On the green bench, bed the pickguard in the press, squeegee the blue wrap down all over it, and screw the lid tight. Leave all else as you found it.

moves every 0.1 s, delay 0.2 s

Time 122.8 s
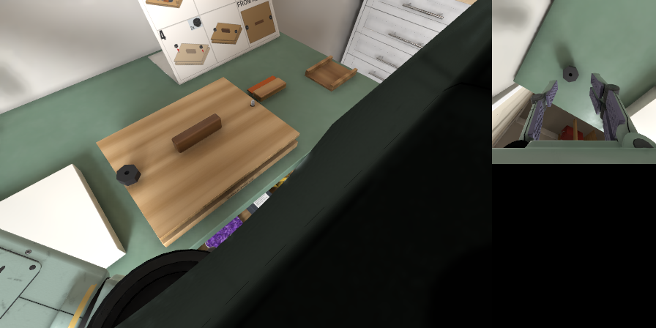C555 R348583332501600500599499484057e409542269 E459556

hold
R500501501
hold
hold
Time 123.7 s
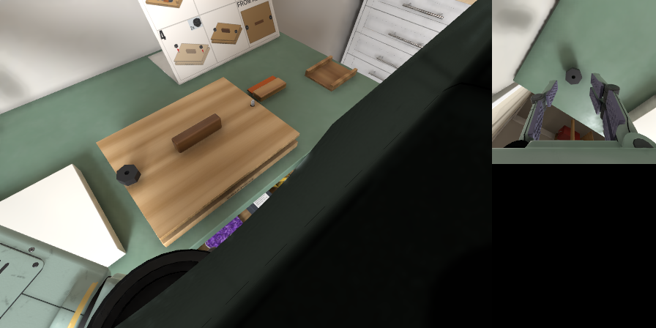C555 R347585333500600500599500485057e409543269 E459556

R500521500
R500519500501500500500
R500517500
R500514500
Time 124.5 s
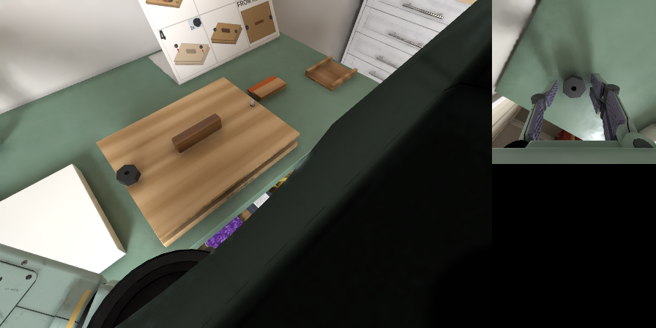C555 R347598332500600500599500485057e406548264 E459556

R500500500500500500472
hold
hold
hold
hold
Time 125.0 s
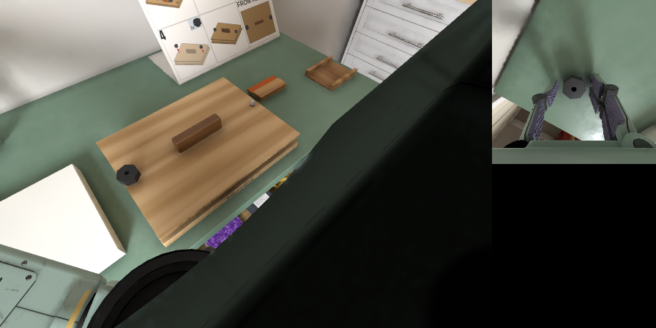C555 R347599332500600500599500485052e405548264 E459556

hold
hold
hold
hold
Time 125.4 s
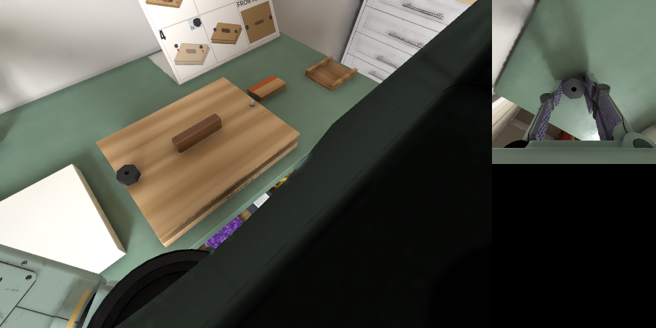C555 R347599332500600500599500485038e405548264 E459556

hold
R500494500
R501488500
R504479501500499500500
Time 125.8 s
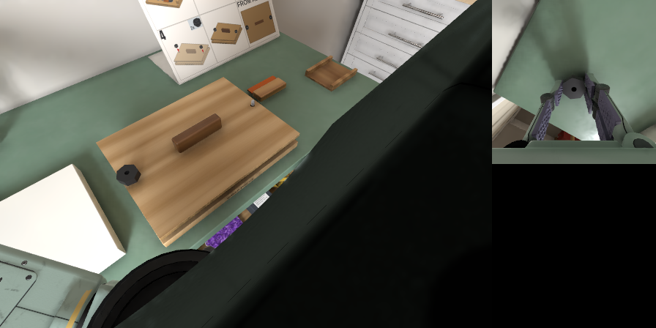C555 R347598332500600500599500485037e405548264 E459556

R510473502500497500500
R523474503500493500500
R536480505500489500500
R549487507500485500500
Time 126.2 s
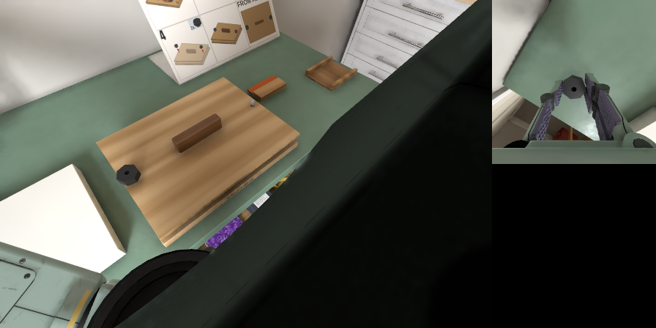C555 R350589333500600501599500488037e407544264 E459556

R557493508499482499500e504487478
R562495509499480499500e499499483
R561495509500481499500e499500488
R563496510500480499500e498503494
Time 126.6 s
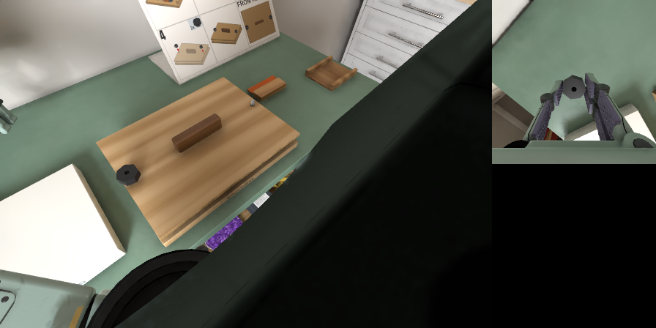C555 R375584337499600500599501515037e408537254 E459556

R563495510500480499500e500499498
R563495510500480499500e501498503
R563495510500480499500e501500507
R563495510500481499500e503497511
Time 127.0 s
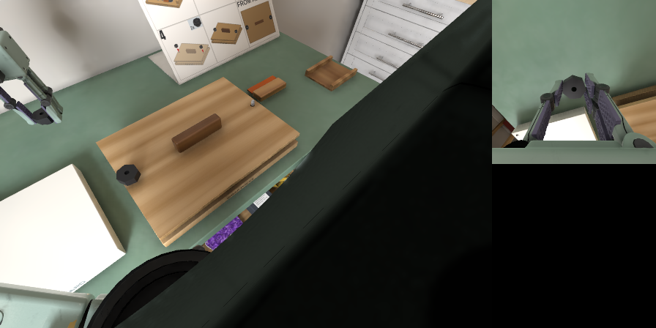C555 R401582341499600500590501543037e409536252 E459556

R563495510500481499500e501501516
R563495510500480499500e503499519
R561496509500481499500e502503524
R563495510500481499500e506498527
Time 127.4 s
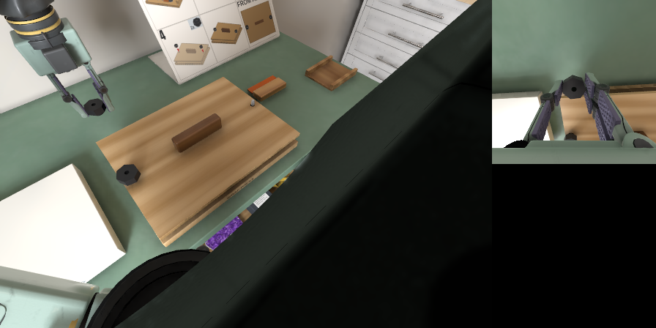C555 R424580344499600500577501563037e409536256 E459556

R561495510500481499500e508497530
R562495510500480499500e511496533
R561495509500481499500e512500536
R560496509500481499500e515500538
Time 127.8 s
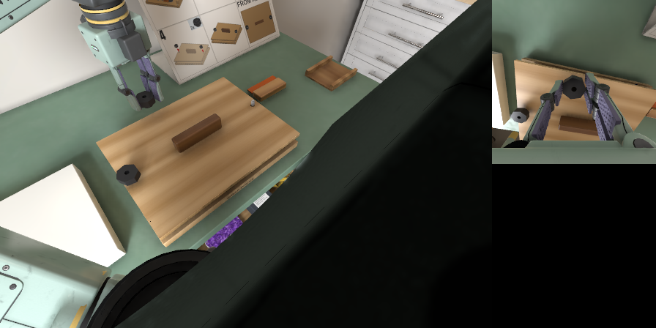C555 R451578349499600500556501583037e412535267 E459556

R562496509500480499500e518503542
R563495509500480500500e523498541
R560495509500481500500e526500542
R560495509501481499500e530496539
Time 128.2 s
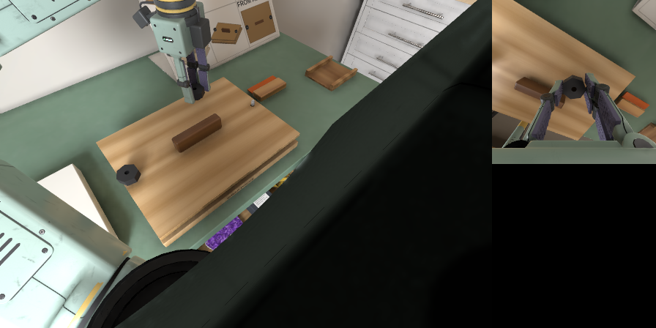C555 R477576353499600499530501595037e418534284 E459556

R556497509501482499500e532490531
R546498507500485499500e528493525
R535500505500489500500e520505524
R519502503501494499500e510509516
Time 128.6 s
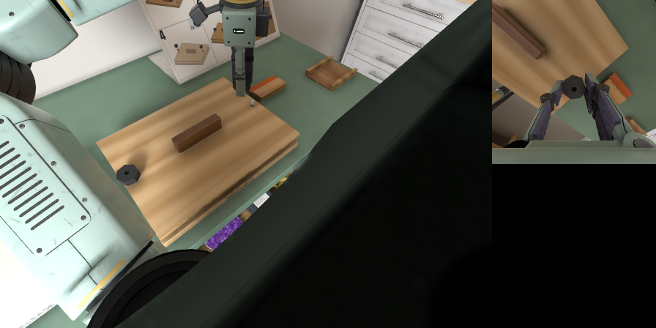C555 R503574357499600499502501600037e434531303 E459556

R508502502501497499500
R501501500
R500500500500500500500
hold
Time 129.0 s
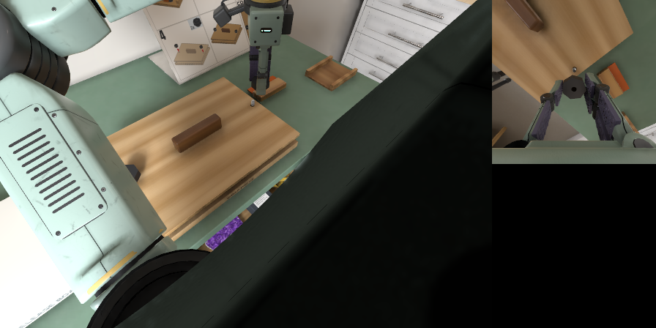C555 R509575358500600500495500600037e437533307 E459556

R500500500
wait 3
R498503500
R495506500
R492511500
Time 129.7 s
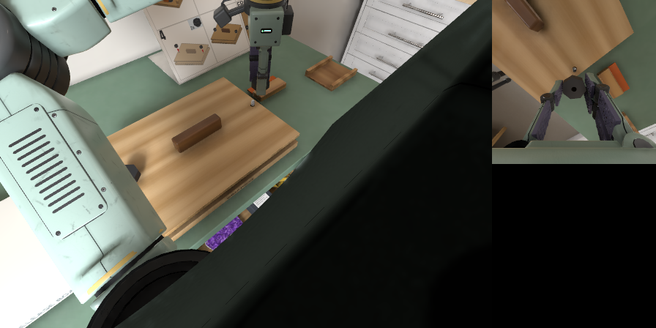C555 R509575358500600500496500600037e437533307 E459556

R491514500
R493515500
R496515500
R498512500
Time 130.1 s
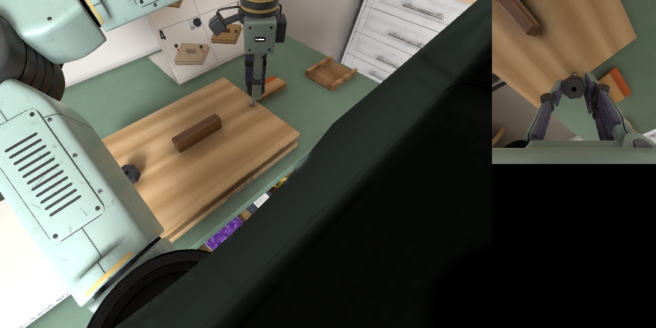C555 R506579358500600500495500600037e434535306 E459556

R499509500
R500506500
R501504500500503500500
R500502500500522500500
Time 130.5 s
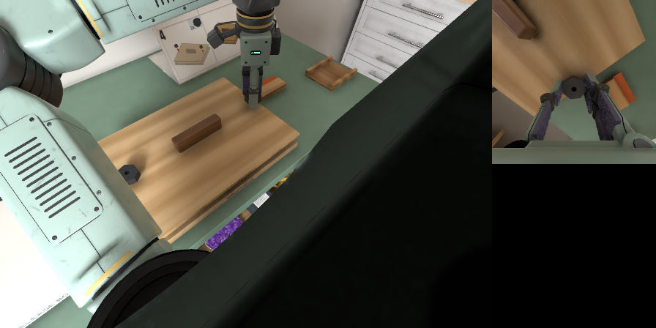C555 R505584358500600500496500600037e432537305 E459556

R500501500500542500500e498518508
R500500500500552500500
R500500500500555500500
R500500500500554500500e500510505
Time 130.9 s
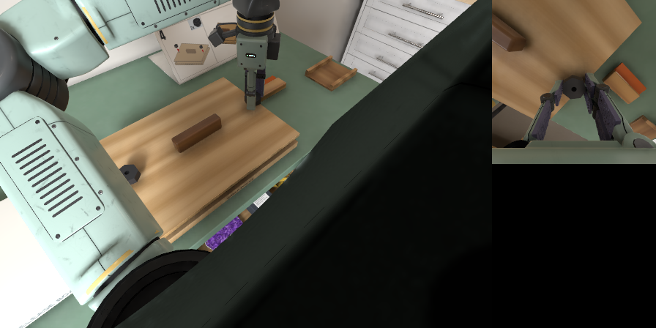C555 R505585358500600500526500597037e432541307 E459556

R500500500500554500500e499505502
R500500500500553500500e499504501
R500500500500554500500e499500499
R500500500500554500500
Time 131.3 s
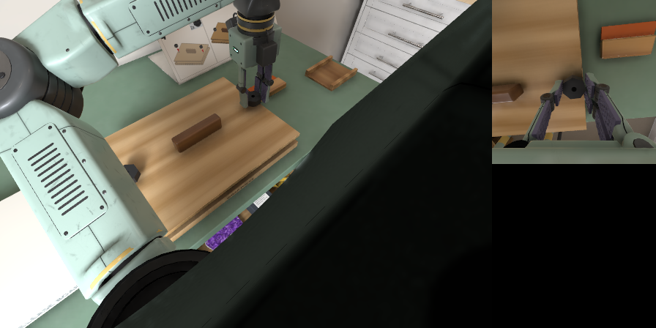C555 R505585358500600500587500549037e432546310 E459556

R500500500500555500500e499498498
R499500500500554500500
R499500499500554500500e499498498
R499500500500554500500e499499499
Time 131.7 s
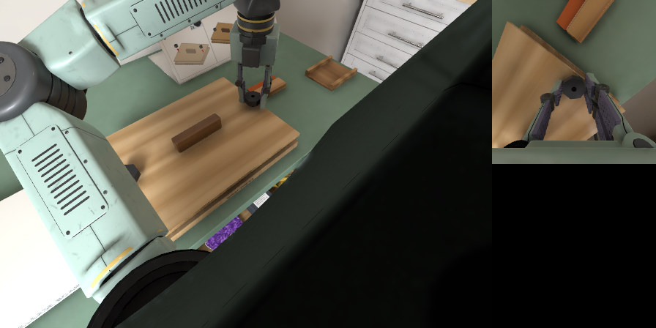C555 R505585358500600500596500473037e432547310 E459556

R499500500500554500500e499501500
R499500500500554500500e500500500
R499500500500554500500
R499500500500553500500e500498499
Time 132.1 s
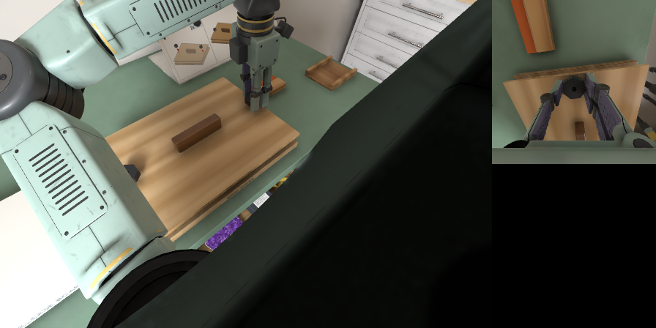C555 R505586358500600500548500412037e431547310 E459556

R499500500500555500500
R499500500500555500500e500498499
R499500500500555500500e500498499
R499500500500553500500e500495498
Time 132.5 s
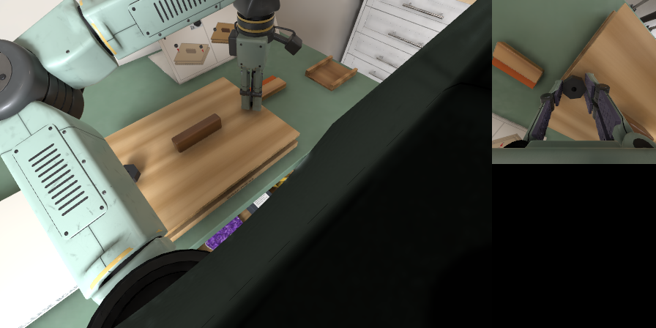C555 R505586358500600500461500408037e431547310 E459556

R499500500500553500500e501498500
R499500500500553500500e500502501
R499500501500555500500e501499500
R499500501500554500500
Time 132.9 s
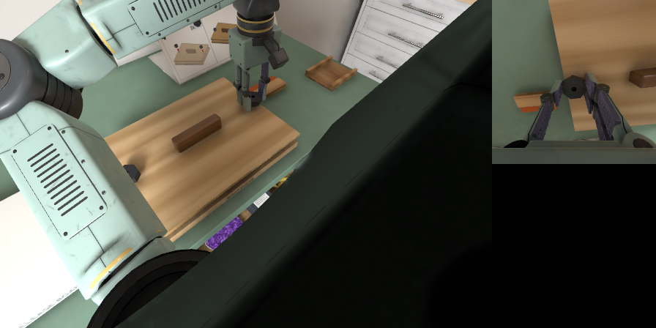C555 R505586358501600500412500453037e431546309 E459556

R499500501500554500500e500502501
R499500501500553500500e500499500
R500500501500550500500
R500499501500533500500
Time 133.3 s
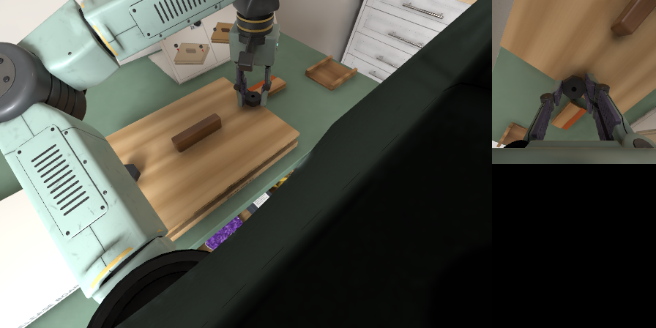C555 R505586358500600500408500540037e431547310 E459556

hold
hold
hold
R500499500500477500514
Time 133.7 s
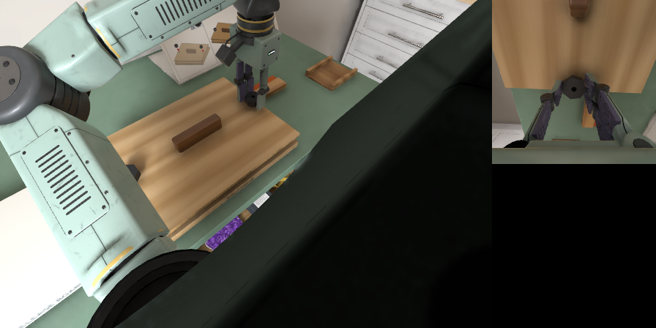C555 R505586358500600499430500572037e432549311 E459556

R500499500500454500500
R500499501500443500500
R500500500500443500500
R500501500500442500500e502476488
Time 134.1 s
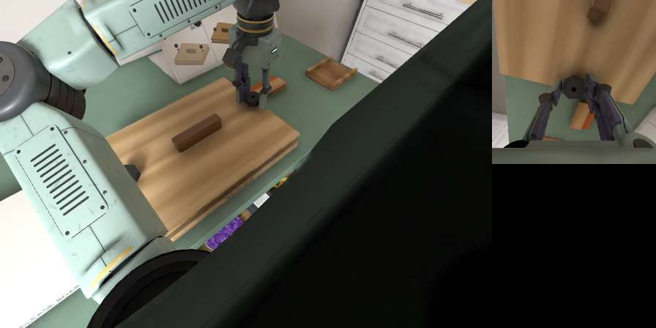C555 R505586358500600500411500546044e432546310 E459556

R500500500500443500500e501485492
R500499500500443500500e500494497
R500500500500444500500e499504502
R500500500500442500500e500499499
